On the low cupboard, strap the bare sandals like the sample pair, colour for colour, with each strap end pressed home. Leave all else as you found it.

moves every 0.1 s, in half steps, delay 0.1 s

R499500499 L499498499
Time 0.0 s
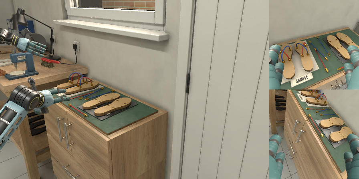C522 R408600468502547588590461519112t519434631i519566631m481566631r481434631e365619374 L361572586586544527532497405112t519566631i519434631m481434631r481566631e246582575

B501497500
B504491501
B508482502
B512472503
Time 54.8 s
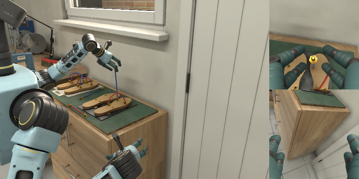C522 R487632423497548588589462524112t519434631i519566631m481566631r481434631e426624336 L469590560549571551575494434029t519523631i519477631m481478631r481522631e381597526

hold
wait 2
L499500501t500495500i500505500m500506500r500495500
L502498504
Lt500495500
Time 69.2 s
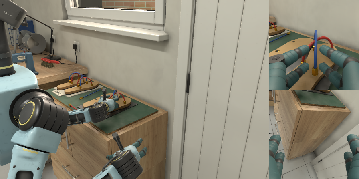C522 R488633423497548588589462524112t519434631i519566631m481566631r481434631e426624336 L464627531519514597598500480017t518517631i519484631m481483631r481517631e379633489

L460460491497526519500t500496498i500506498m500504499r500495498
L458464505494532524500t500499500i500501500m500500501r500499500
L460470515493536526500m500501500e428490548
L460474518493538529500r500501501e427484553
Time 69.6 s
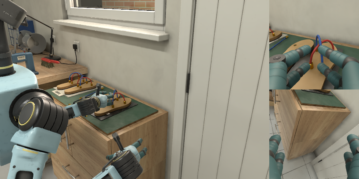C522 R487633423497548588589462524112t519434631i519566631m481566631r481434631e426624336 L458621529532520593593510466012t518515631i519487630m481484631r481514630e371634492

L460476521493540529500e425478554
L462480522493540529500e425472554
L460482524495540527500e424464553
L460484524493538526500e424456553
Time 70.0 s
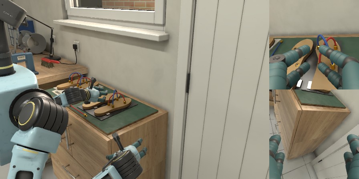C522 R487633423497548588589462524112t519434631i519566631m481566631r481434631e426624336 L452618533548531582580522445014t518515631i519485631m481485631r481515631e358631501

L460486524492538527500
L460488524493540529500
L459490525493540529500
L458494524493540529500
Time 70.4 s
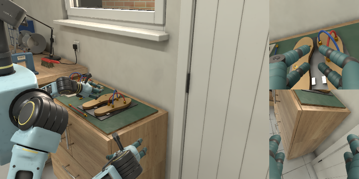C522 R487632423497548588589462524112t519434631i519566631m481566631r481434631e426624336 L446616537559543568561531427014t518515631i519485631m481485631r481515631e345623510

L456494523490540529500
L456496523490540529500
L457498521492540530500
L457500521493538529500
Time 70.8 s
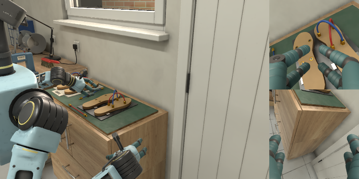C522 R487632423497548588589462524112t519434631i519566631m481566631r481434631e426624336 L439616541565556551536536414014t518515631i519485631m481485631r481515631e331609517

L457502521492538527500e445392520
L456502520490540529500e450394514
L456502520490540529500e462404509
L457504518490540529500
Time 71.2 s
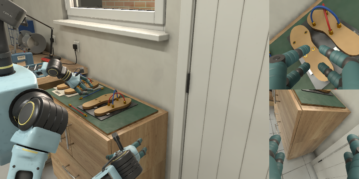C522 R487632423497548588589462524112t519434631i519566631m481566631r481434631e426624336 L431617544564569534510536407014t518515631i519485631m481485631r481515631e321592520

L456506517492538527500
L457508515493540529500
L454510516493540529500
L453512514493540529500e501442508
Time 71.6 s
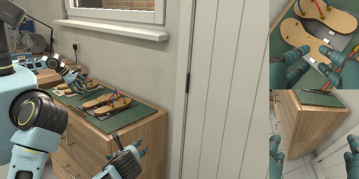C522 R487632423497548588589462524112t519434631i519566631m481566631r481434631e426624336 L424619547557580516482531407014t518515631i519485631m481485631r481515631e318583521

L451514513492540530500e506412511
L453516511492540530500e518388513
L455518511492538530500
L457520510493538529500
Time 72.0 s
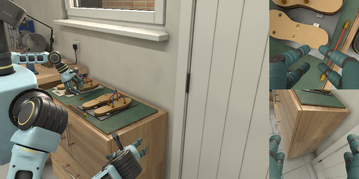C522 R487632423497548588589462524112t519434631i519566631m481566631r481434631e426624336 L416622549544590500456522413014t518515631i519485631m481485631r481515631e319570522

L458524508493540529500
L459526507492540527500
L463532505492538527500
L470536503493532523500
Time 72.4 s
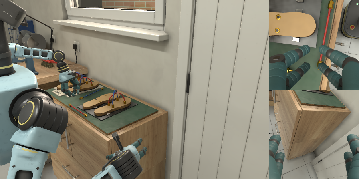C522 R487632423497548588589462524112t519434631i519566631m481566631r481434631e426624336 L408626551528595488435509424014t518515631i519485631m481485631r481515631e325557524

L482530500495524517500
L490518499
hold
hold
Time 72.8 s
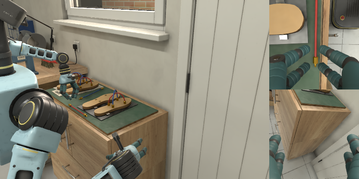C522 R487632423497548588589462524112t519434631i519566631m481566631r481434631e426624336 L405631551517597482425500433014t518515631i519485631m481485631r481515631e331553527

hold
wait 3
L498498496
hold
hold
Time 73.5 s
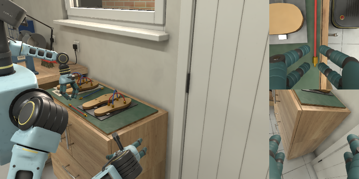C522 R487632423497548588589462524112t519434631i519566631m481566631r481434631e426624336 L405631551517597482425500433014t518515631i519485631m481485631r481515631e332553527

L500498497
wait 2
L476474479
L454450462
L447438448500502500500e410634471
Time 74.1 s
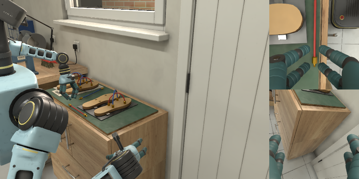C522 R487633423497548588589462524112t519434631i519566631m481566631r481434631e426624336 L404630550516597482425500433014t518515631i519485631m481485631r481515631e330554526

L451440446500502500500e437678471
L458450457
L466470475500498503500
hold
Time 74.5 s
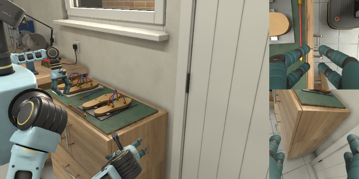C522 R487632423497548588589462524112t519434631i519566631m481566631r481434631e426624335 L396620542517597482425501434014t518515631i519485631m481485631r481515631e318578521

hold
hold
L500498497
hold
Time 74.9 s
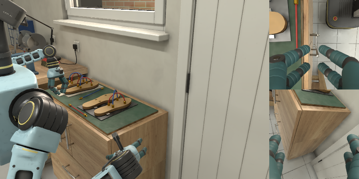C522 R487632423497548588589462524112t519434631i519566631m481566631r481434631e426624335 L393618541517597482425500433014t518515631i519485631m481485631r481515631e317584520

L500498500499500499500
L503502505490500494500e504508501
L509506516475500486500e512516505
L519508527462500474500e519522509
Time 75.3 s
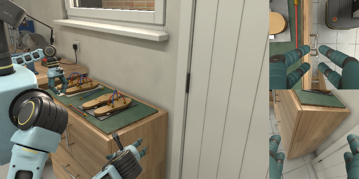C522 R487632423497548588589462524112t519434631i519566631m481566631r481434631e426624335 L394618541517596480425500433014t518515631i519485631m481485631r481515631e317584520

L528508535451500465500e531530514
L534504543449500458500e536528516
L537500546455498455500e539524519
L535496542466496460500e535516518
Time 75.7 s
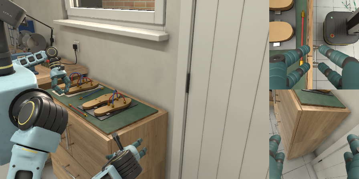C522 R487632423497548588589462524112t519434631i519566631m481566631r481434631e426624335 L398619546533584457425496434014t518515631i519485631m481485631r481515631e322588522

L526496531478496470500e526510513
Le515502508
L506496505
L501498499500500497500
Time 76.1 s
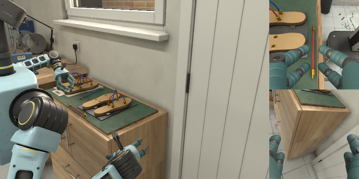C522 R487632423497548588589462524112t519434631i519566631m481566631r481434631e426624335 L403619552549568445425499433014t518515631i519485631m481485631r481515631e327590524

L500498497
hold
hold
L501498496512500511500
L504500493522500520500
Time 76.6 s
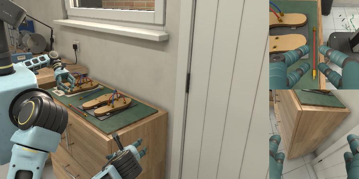C522 R487632423497548588589462524112t519434631i519566631m481566631r481434631e426624335 L403619552550567444425500433014t518515631i519485631m481485631r481515631e327590524

L505502491531498528500
L506504490534498530500
L505508491536500532500
L505514491536500532500
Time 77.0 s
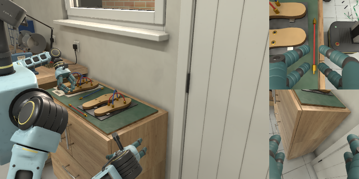C522 R487632423497548588589462524112t519434631i519566631m481566631r481434631e426624335 L404620551539580456426500433014t518515631i519485631m481485631r481515631e326587525

L505524491536500532500
L505534491534500528500
L504542493528500522500
L502546494521500516500
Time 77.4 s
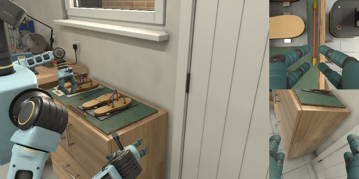C522 R487632423497548588589462524112t519434631i519566631m481566631r481434631e426624335 L404624550523594474426499433014t518515631i519485631m481485631r481515631e328587526

L501536496
L500520497504500504500
hold
hold
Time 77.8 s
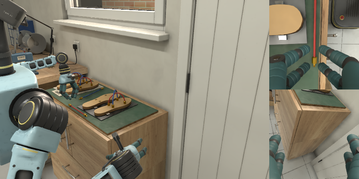C522 R487632423497548588589462524112t519434631i519566631m481566631r481434631e426624335 L405630550516597482426500433014t518515631i519485631m481485631r481515631e328588526

hold
L505518491512500511500
L510538485522500520500
L514554481528500525500
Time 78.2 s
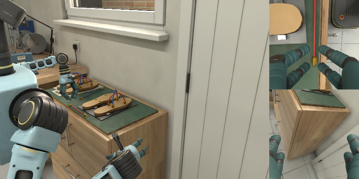C522 R487632423497548588589462524112t519434631i519566631m481566631r481434631e426624335 L405631550515598483426500433014t518515631i519485631m481485631r481515631e329589526

L512556484528500522500
L508548488521500516500
L504536493
L501522496
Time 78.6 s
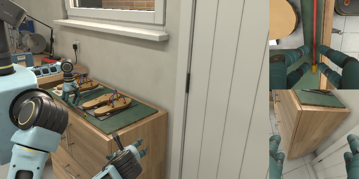C522 R487632423497548588589462524112t519434631i519566631m481566631r481434631e426624335 L407641548501600498426500433014t518515631i519485631m481485631r481515631e333594526

hold
hold
L499502499t500494500i500503501m500505500r500495500
Li500503501
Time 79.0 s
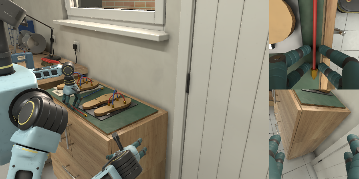C522 R487632423497548588589462524112t519434631i519566631m481566631r481434631e426624335 L407643548500600500426500433012t518515631i519487630m481485631r481515631e334595526

Lt500494500i500504501r500495500
Lt500499499i500505500m500505500r500495500
Li500506500m500505500r500500499
Li500507499m500505500r500501500
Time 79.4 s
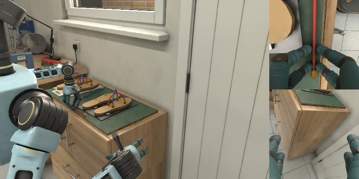C522 R487632423497548588589462524112t519434631i519566631m481566631r481434631e426624335 L407643548500600500426501433007t518512632i519489632m481489631r481510631e334595526

Li500507499m500506500
Li500508499m500506500
Lm500506500
Li500508498m500507499
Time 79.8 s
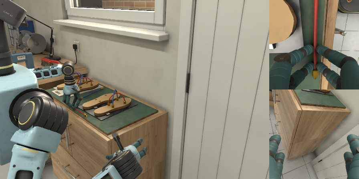C522 R487633423497548588589462524112t519434631i519566631m481566631r481434631e426624335 L407643548501600500426501433004t518512631i519491633m481493632r481513632e334595526

Lt500485493i500525485m500523486r500476488
Lt500472483i500541466m500539466r500457469
Lt500463472i500548446m500547446r500449449
hold
